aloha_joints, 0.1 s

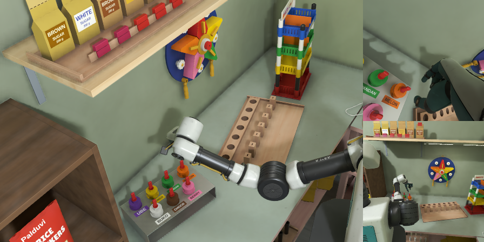R joints 56 -12 60 -37 -87 27, 665 -202 195, -7 -18 -98, 87 -49 3, 21, tips 15 21 124, 15 72 125, 6 43 69, -10 41 62, -22 40 55. Torso joints 355. Base. Camera 134 737 1250, 37 -67 -65, -91 -40 -10
[0.983, -0.215, 1.043, -0.647, -1.512, 0.465, 0.22, 0.015, 0.021, 0.124, 0.015, 0.072, 0.125, 0.006, 0.043, 0.069, -0.010, 0.041, 0.062, -0.022, 0.040, 0.055, 0.355, 0.000, 0.000, 0.000]

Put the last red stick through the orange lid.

[0.974, -0.182, 1.200, -0.488, -1.591, 0.436, 0.22, 0.015, 0.022, 0.124, 0.015, 0.072, 0.125, 0.006, 0.043, 0.070, -0.010, 0.041, 0.064, -0.021, 0.039, 0.058, 0.355, 0.000, 0.000, 0.000]
